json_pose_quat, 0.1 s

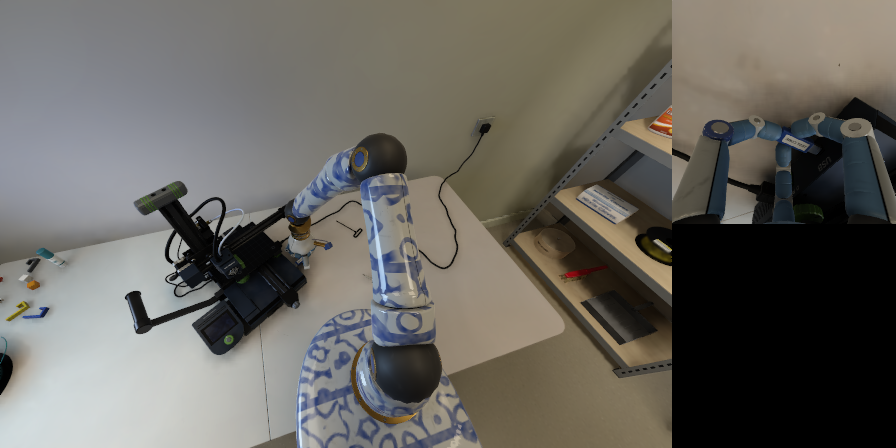R 489 114 760, -1 3 -100, -49 87 3, 16, tips 0 -12 132, 16 8 132, -16 8 132. Base. Camera 13 130 1529, 61 -17 -78, -27 -96 0
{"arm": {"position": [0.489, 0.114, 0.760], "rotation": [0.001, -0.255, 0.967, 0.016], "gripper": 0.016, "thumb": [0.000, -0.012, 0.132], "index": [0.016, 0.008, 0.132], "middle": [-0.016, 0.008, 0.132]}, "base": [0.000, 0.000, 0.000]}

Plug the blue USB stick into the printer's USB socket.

{"arm": {"position": [0.488, 0.115, 0.760], "gripper": 0.001, "thumb": [0.000, -0.009, 0.131], "index": [-0.001, 0.006, 0.121], "middle": [0.001, 0.006, 0.121]}}
